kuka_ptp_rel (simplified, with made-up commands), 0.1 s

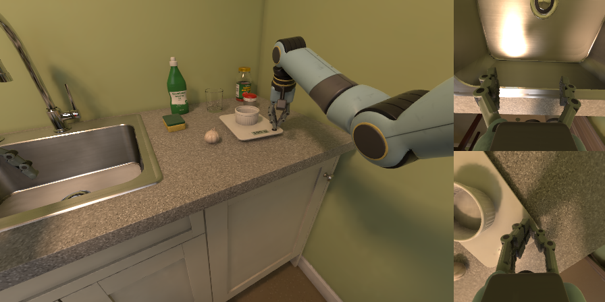R joints 41 24 68 11 -97 29, 598 -477 946, 19 -17 -97, -65 -76 0, 0. L joints 50 0 59 0 -108 0, 615 241 950, 0 0 -100, 0 -100 0, 104. Torso joints 508. Camera 151 -42 1208, 75 -40 -53, -47 -88 0

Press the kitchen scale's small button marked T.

R: PTP_REL {A1 -0.13, A2 -0.10, A3 -0.42, A4 -0.06, A5 0.54, A6 -0.02}
R: GRIP(0.1)
L: PTP_REL {A1 0.04, A2 -0.02, A3 -0.08, A4 -0.03, A5 0.03, A6 0.01}
